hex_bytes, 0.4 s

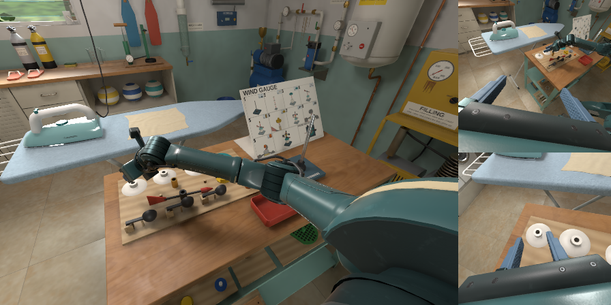R -300 423 483, -61 68 42, 56 -1 83, 47. L -514 143 -31, 18 53 83, 96 9 -27, 110. Base. Head -35 36. Camera 534, 0 58 81, 100 0 0

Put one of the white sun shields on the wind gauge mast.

7BE83890175C7D58A8937800800800800800800000800800800800800
